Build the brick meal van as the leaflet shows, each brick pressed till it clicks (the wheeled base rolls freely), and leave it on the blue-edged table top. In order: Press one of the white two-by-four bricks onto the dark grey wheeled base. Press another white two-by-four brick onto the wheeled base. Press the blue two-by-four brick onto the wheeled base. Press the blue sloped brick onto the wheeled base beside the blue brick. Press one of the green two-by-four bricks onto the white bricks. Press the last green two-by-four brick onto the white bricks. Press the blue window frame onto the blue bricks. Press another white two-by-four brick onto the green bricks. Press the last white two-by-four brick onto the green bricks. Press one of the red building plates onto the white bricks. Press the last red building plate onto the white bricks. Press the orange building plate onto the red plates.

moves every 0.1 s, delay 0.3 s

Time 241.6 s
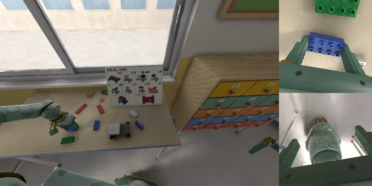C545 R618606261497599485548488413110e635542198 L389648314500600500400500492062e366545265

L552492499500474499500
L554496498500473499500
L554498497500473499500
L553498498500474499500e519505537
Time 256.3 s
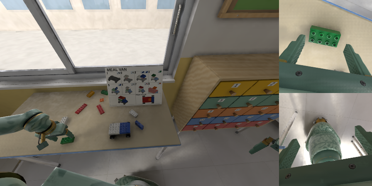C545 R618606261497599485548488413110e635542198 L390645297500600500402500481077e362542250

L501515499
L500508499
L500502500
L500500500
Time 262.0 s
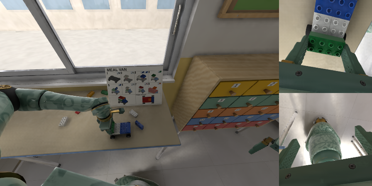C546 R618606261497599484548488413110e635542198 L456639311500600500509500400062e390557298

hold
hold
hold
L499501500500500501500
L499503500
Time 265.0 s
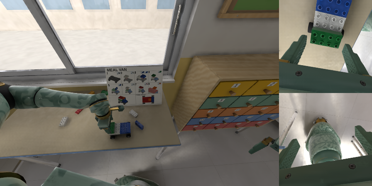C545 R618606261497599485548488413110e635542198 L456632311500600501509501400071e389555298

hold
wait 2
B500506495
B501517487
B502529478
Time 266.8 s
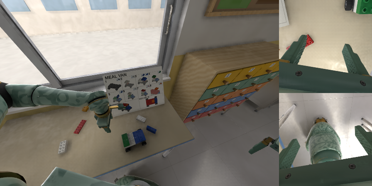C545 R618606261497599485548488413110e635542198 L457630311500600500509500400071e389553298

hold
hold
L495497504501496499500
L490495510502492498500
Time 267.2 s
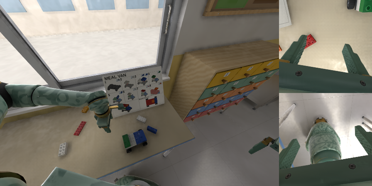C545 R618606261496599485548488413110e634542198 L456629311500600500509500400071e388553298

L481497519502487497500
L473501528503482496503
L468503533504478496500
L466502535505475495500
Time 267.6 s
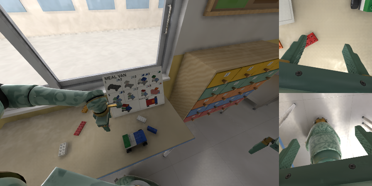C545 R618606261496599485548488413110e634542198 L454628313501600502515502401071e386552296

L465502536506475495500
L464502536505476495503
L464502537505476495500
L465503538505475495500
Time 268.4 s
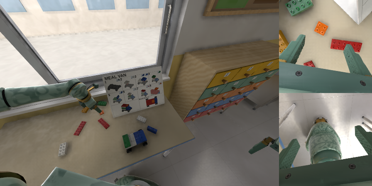C545 R618606261497599485548488413110e635542198 L425631343508598518575506435077e375551283

L514519532505478496500
L516524521505481496500
L511523510503485497500
L505518503502490498500
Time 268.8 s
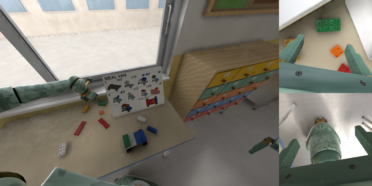C545 R618606261497599485548488413110e635542198 L420634360506596528594503467080e380555289

L502510500
L501503499501499500500
hold
hold
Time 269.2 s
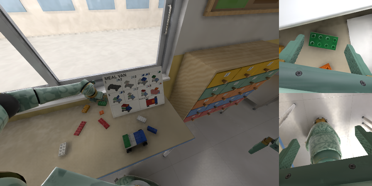C545 R618606261497599485548488413110e635542198 L423644366504594533599500489080e386561293

L498508500
L496516500
L497519500
L499516500
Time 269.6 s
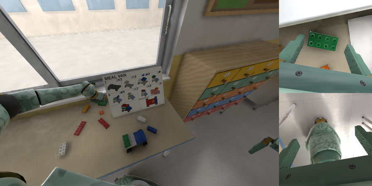C545 R618606261497599485548488413110e635542198 L424645366503594534600500490080e386562293

L501509499
hold
hold
L499500500500500500475
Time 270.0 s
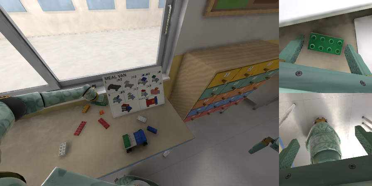C545 R618606261497599485548488413110e635542198 L423652367503594534600500490080e388565293

hold
hold
hold
hold
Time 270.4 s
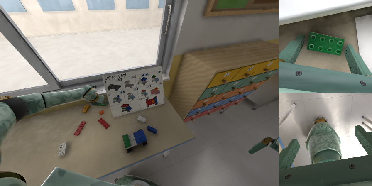C545 R618606261497599485548488413110e635542198 L423653366503594534600500490080e389566293

L500499500501500500491
hold
L500499499500500500500
hold
L500499500
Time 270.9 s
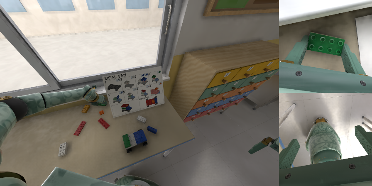C545 R618606261497599485548488413110e635542198 L423653366503594534600500490063e388566293

L499494499500495500500
L497490498500489500500
L492492495500483500500
L489497492500479500500
L488500491500477500500
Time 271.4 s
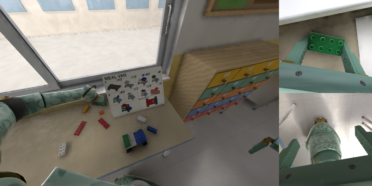C545 R618606261497599485548488413110e635542198 L423652366502594534600500493063e388565293

L489502492499478500500
L492506494499482500500
L496509497500488500513
L499507499
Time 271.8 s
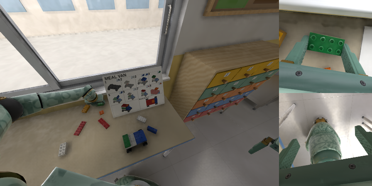C545 R618606261497599485548488413110e635542198 L418650363492594534597500523063e387565292

hold
hold
L500499499
hold
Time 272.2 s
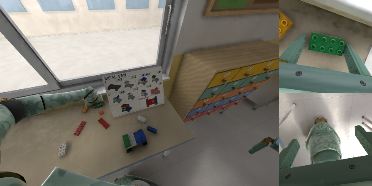C545 R618606261497599485548488413110e635542198 L416653362486594531591500541076e388567292

hold
L500492500
L500483500499500500500
L500474499496500499500
L501469497493500497500
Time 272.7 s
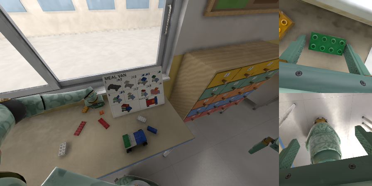C545 R618606261497599485548488413110e635542198 L416652362486594531591500541076e388567292

L501468495488499495500
L503474494485500493503
L503496495485500493500
L503518495487500494500
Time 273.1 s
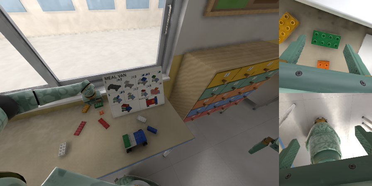C545 R618606261497599485548488413110e635542198 L416641361489596524591500541076e385562292

L502524496491500495500
L501517498494500497500
L500507499
L500502499499500500500
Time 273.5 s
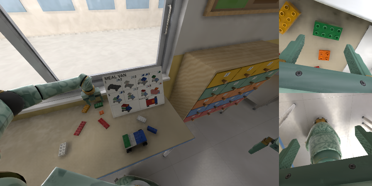C545 R618606261497599485548488413110e635542198 L418642359498600504591500541079e388561295

hold
hold
L498503505
L497507509
L498512509500501500500
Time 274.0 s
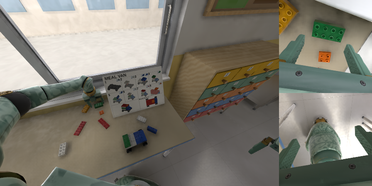C545 R618606261497599485548488413110e635542198 L418645358500600500591500541079e391563297

L498515506
L499514503
L500510501
L499506500
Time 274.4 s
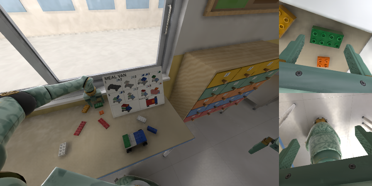C545 R618606261497599485548488413110e635542198 L417648361500600500591500541079e394565299

hold
hold
L501499499501500500476
hold
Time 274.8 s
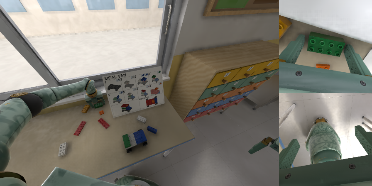C545 R618606261497599485548488413110e635542198 L416653362500600500591500540079e397568300

L500499500
hold
hold
L500499500500500500492
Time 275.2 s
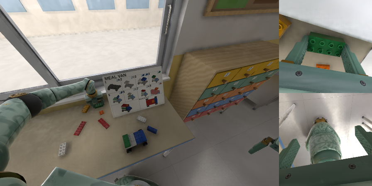C545 R618606261497599485548488413110e635542198 L417653362500600501591500540063e397568299

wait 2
L500491499500500500490
L500480498500501500500
L501469494500507500500
L505464488499515500500
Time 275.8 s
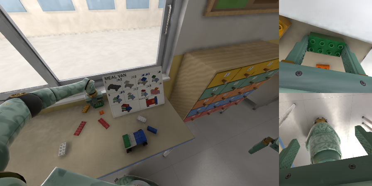C545 R618606261497599485548488413110e635542198 L417653362500600500591500540063e397568300

L511469474499519500500
L517479462499521500500e477482484
L520488454499522500500
L522493453499522500500
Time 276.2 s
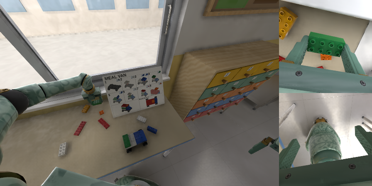C545 R618606261497599485548488413110e635542198 L418639359500600501596500527062e391561297

L525496453499522500500
L527496455499522500500
L531496457499522500500
L534496460499522500500
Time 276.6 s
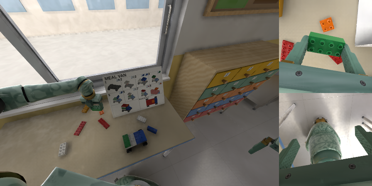C545 R618607261497599485548488413110e635542198 L427634340499600501600501494062e382555290

L538497463499522500500
L541497466499522500500
L543496470499522500500
L544496473500521500500
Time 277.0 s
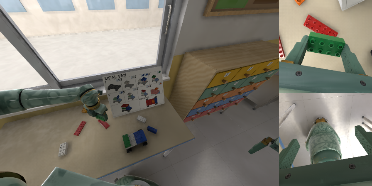C545 R618606261497599485548488413110e635542198 L441633322499600501593501462062e380555289

L546496475500521499500e533506527
L546496476500522500500
L547496476499522500500
L546497477499521500500
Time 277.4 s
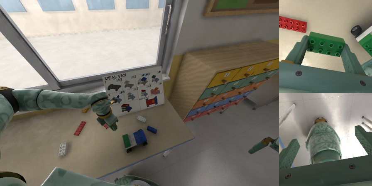C545 R618606261497599484548488413110e635542198 L460631309499600501576501435062e389559297

L542498479500519499500
L535500482500517499500
L522505488500513500500
L510510494500508500500
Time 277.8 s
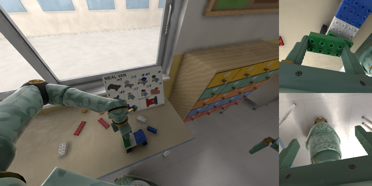C545 R618606261497599485548488413110e635542198 L480630299499600500550501414062e408561309

L503508498500504499500
L501503499
hold
hold
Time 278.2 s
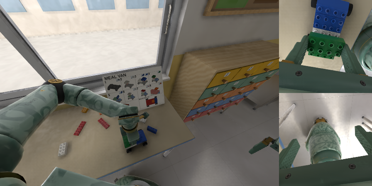C545 R618606261497599485548488413110e634542198 L489632295499600500535500406062e420563313

hold
L498506500499499499500
L496511500
L497513500499499499500
L499511500
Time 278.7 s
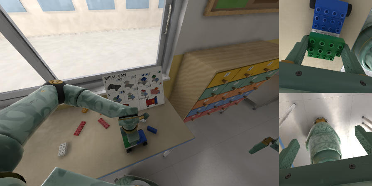C545 R618606261497599485548488413110e635542198 L489633295500600500535500406062e420563313

L499508500
L500505499
L500504499
L500505500
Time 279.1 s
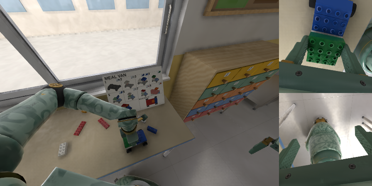C545 R618606261497599485548488413110e635542198 L488638295501600499536498407062e419566311

L499509499
L499514499
L498514499
hold
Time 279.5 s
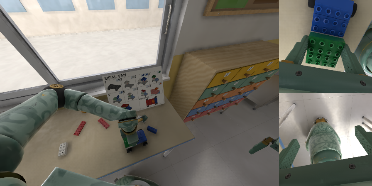C545 R618606261497599485548488413110e634542198 L488639295502600499536499407062e419567311

hold
hold
L498506499
L498502499500500500510
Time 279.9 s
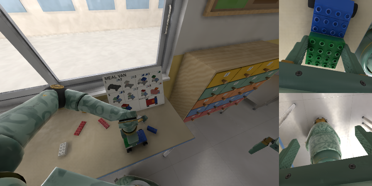C545 R618606261497599485548488413110e635542199 L488640296502600500536499407062e419568311

L499500499500500500509
L499501500
hold
hold
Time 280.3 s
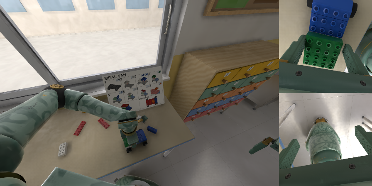C545 R618606261497599485548488413110e634542198 L488640295501600500536499407072e419568311

hold
L500493500
L500487500
L500481500
L500479499
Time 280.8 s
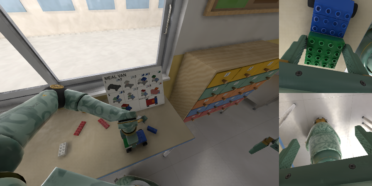C545 R618606261497599485548488413110e635542198 L488640295501600500536499407071e419568311

L499482499
L499487499
L500493500
hold
